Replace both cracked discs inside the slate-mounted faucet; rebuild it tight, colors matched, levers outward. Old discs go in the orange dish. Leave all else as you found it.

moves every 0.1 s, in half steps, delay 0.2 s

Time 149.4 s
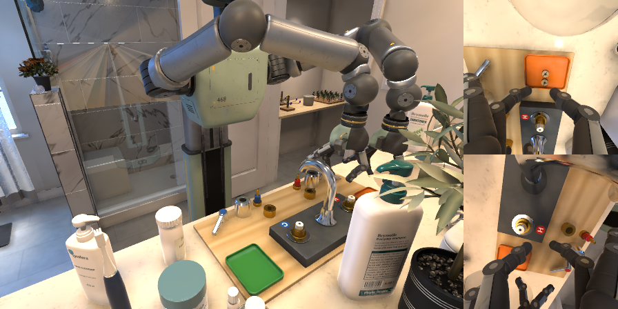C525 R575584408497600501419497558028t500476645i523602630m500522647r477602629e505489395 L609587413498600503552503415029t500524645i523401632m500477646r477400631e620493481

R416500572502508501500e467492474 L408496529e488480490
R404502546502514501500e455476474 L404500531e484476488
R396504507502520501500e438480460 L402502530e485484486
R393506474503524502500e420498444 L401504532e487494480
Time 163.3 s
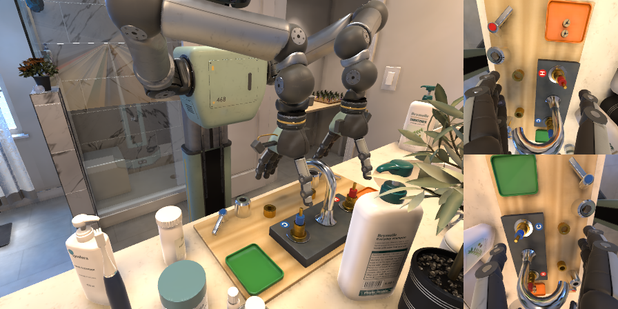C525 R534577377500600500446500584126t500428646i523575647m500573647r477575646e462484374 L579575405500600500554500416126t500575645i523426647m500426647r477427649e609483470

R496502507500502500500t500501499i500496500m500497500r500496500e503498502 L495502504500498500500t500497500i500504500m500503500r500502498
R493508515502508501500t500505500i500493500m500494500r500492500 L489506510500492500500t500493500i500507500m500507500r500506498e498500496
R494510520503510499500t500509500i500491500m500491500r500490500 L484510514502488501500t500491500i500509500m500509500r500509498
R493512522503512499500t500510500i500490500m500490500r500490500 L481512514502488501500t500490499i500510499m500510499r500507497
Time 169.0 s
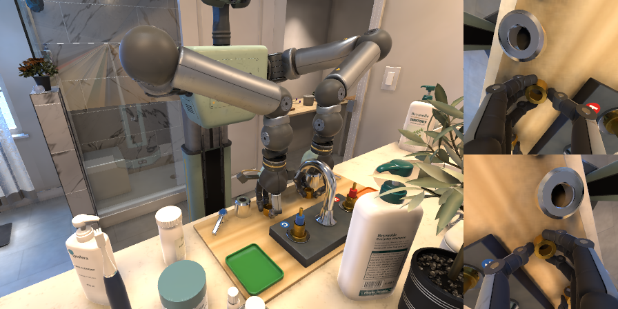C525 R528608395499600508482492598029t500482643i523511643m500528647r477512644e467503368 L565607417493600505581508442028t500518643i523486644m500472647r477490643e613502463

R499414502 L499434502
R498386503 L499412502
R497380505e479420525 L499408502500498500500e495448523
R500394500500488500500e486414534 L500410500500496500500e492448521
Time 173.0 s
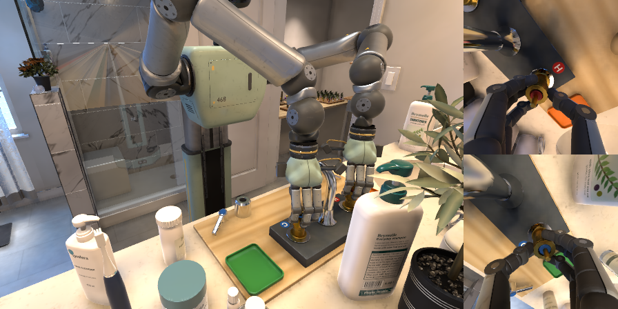C525 R541593369501599486506486401029t500481644i523510643m500527647r477512644e478477384 L586592395497599486520514597028t500518644i523486644m500472647r477490643e616499469

R497506501 L496506502
R497506501 L499504502
R499506502 L499502502
R498506503
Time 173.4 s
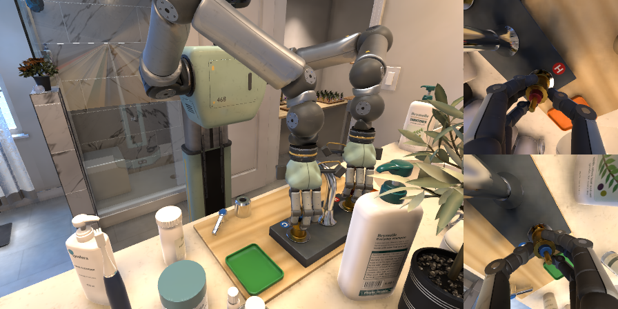C525 R541594369501599486506486401028t500481644i523510643m500527647r477512644e479478383 L586594395497599486520514597028t500518644i523487644m500472647r477490643e616500469

hold
Rm500469488r500493497
R499498502 L499498502
hold
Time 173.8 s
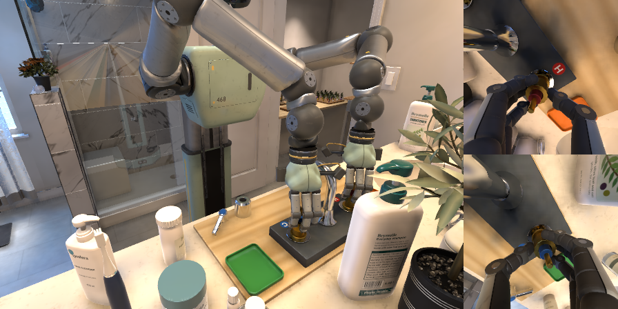C525 R541595368501599486506486401028t500482644i523510643m500528647r477512644e479478383 L586594395497599486520514597028t500518644i523487644m500472647r477490643e616500469

Li500507498m500530488r500501500
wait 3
R496498502
L499500502
hold
hold
R498498503500516500500 L499500502500516500500
R501498503500534500500 L502500501500534500500
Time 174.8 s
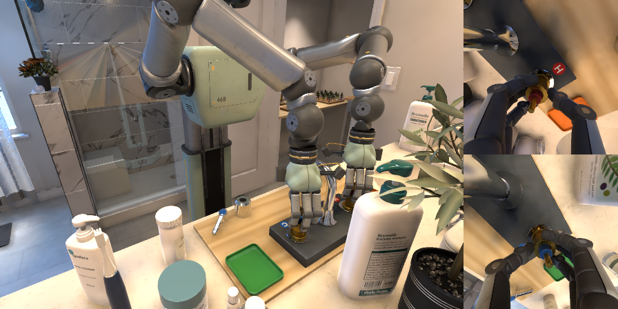C525 R541595368501599486506486401028t500482644i523510643m500528647r477512644e479478383 L586594395497599486520514597028t500518644i523487644m500472647r477490643e616500469

R501498503500552500500e511532486 L502500501500552500500
R502498501500568500500 L503502499500568500500
R503500499500588500500 L504502498500586500500e489488488
R503500499499602502500 L504500498499602502500
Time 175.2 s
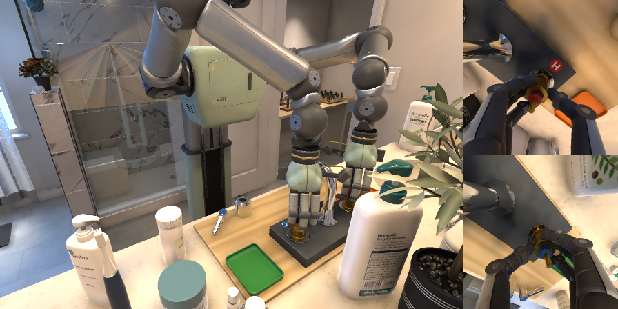C525 R542595368497599487476486404028t500482644i523510643m500528647r477512644e481483381 L586594395493599487548514586028t500518644i523487644m500472647r477490643e616499469

R503500499499608502500i500499500m500468488 L502502497500608500500
R502500497500610500500 L500502496500610500500e464478463
R499500497500612500500e513536491 L500502496500612500500
R498500496500610500500 L499500494500610500500e457486456
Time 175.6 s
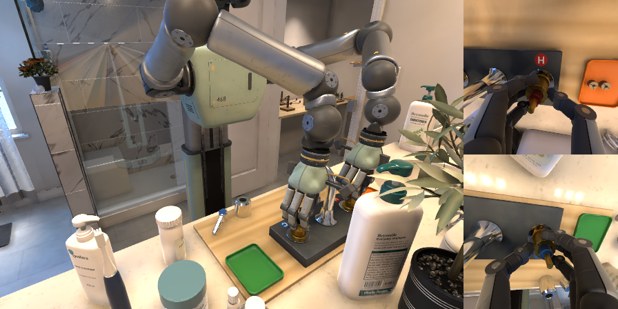C525 R543595368488599493416486448028t500482644i523510643m500528647r477512644e485490379 L587594394486599495595514529028t500518644i523487644m500472647r477490643e611494465

R498500496500608500500e500528488 L498500496500608500500e458498454
R495500497500608500500e495516492 L496502495500608500500e462506455
R495500497500610500500e489514488 L495502497500610500500e463510457
R494500498502612501500 L494500498502612501500t500479492r500500501e463508462
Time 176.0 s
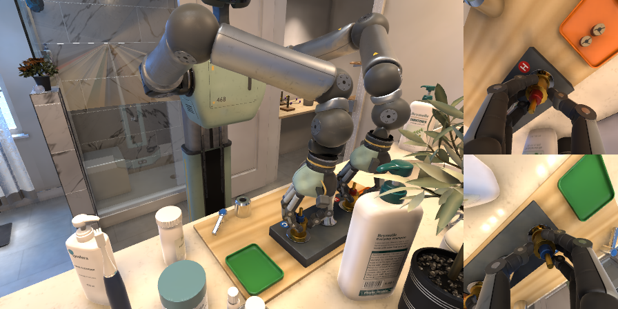C525 R543595366487599504405486527028t500481644i523510643m500528647r477512644e484495377 L587594393488599507585514450028t500518644i523487644m500472647r477490643e603492457

R492500497502612501500e471516482 L493502500502612501500
R491500499502610501500e464516479 L493502500500612500500e464494475
R492500502500610500500e458526476 L493502503500610500500
R492500502500612500500e454518480 L495502504502610501500e480496487
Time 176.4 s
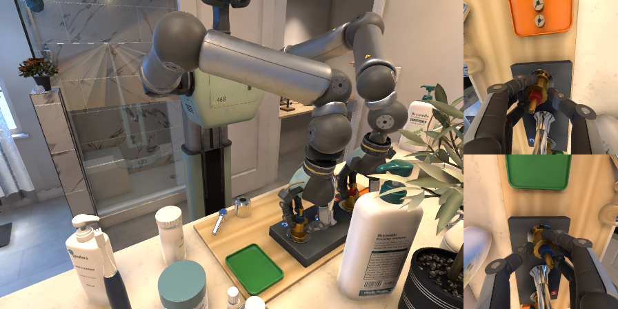C525 R542595365494599513456486588028t500481644i523510643m500527647r477511644e477498373 L585594392497599514520514403028t500518644i523487644m500472647r477490644e596491451

R491500504502610501500 L494502506502610501500e493500496
R492500505502612501500 L496502507500612500500e496494500
R491500506501612498500 L497502508500612500500e504494505
R493500507501608498500 L497502508502610501500e511498509
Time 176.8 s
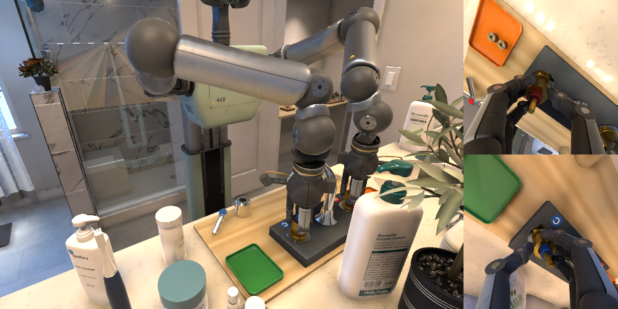C525 R541595366505599513536486592028t500481644i523510643m500527647r477511644e466503368 L584594393508599512441514420028t500518644i523487644m500472647r477490644e593488450

R495500508503610499500 L499502509502612501500e516498515
R495500508502610501500 L501502510500610500500e516490520
R496500510500610500500e492512497 L504502509500610500500e512480522
R497500508500600500500e503490502 L504502509500602500500e508478521
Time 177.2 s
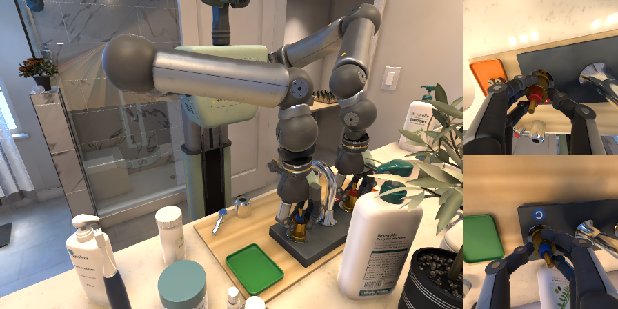C525 R540595366513599505593486535028t500482644i523510643m500528647r477512644e458508366 L583594394514599502401514490028t500518644i523487644m500472647r477490644e597486454

R498494506501566498500e508480505 L503496507500566500500
R498488503 L502490504
R499486502
R497486501498500499500 L499490502498500499500
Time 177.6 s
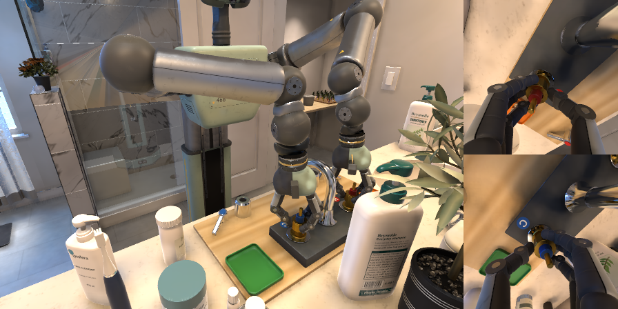C525 R540595367514599497596486477028t500482644i523510644m500528647r477512644e459506366 L584594395512599494413514547028t500519645i523487644m500473647r477490644e598482458

hold
Rt500521491m500467486r500492497
R498496503500500500500 L498496503500500500500
hold
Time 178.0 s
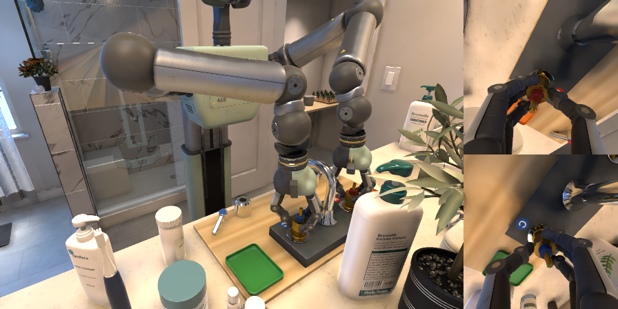C525 R540595367513599497596486477028t500482644i523510644m500528647r477512644e459506366 L584594395512599494413513548028t500519645i523488644m500473647r477490644e598482458

hold
hold
R498496503500500500500 L498498503500500500500
hold
hold
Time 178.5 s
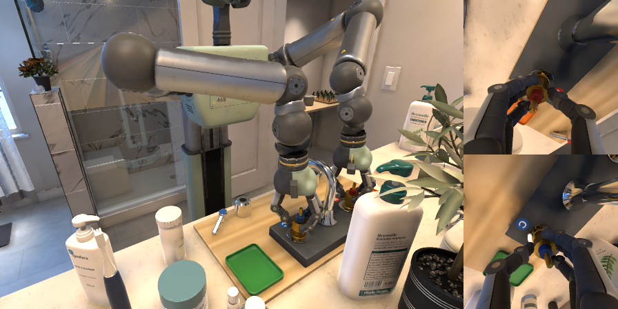C525 R540595367513599497596487476028t500482644i523510644m500528647r477511644e459506366 L584594395511599495413513548028t500519645i523488644m500473647r477490644e598482458

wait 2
R498492503498498499500t500511497i500499500m500482495r500496499 L499494502498500499500t500489496i500503499m500516495
R499488502498496499500t500500501i500499500m500499500r500499500e501484503 L501492503497498498500t500501500i500501500m500501500
Rt500499500i500501500m500501500r500501500e504478505 L502492501i500499500m500499500r500499500
R499490502498496499500 L502492501498498499500
Rt500500499i500502500m500500499r500501500 L499494502500498500500t500499500i500499500m500499500r500498500
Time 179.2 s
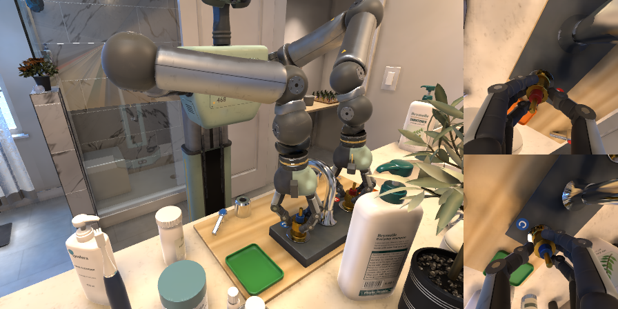C525 R540595367513599497596487477031t500480645i523510644m500529648r477512645e460503367 L584594395512599494413513547031t500521645i523487645m500472647r477490644e599482458

Rt500499499m500500499r500501499 Lt500500499i500499500m500499500r500498500
R500496500500498500500t500495499i500506500m500504499r500505499 Lt500504499i500494500m500496500r500494500
R500496500500496500500t500491500i500516501m500506499r500514500 L500498500500496500500t500509499i500486501m500493500r500483501
R499496502500488500500i500519502m500504500r500516502 L500498500502488501500t500509499i500486501r500480501
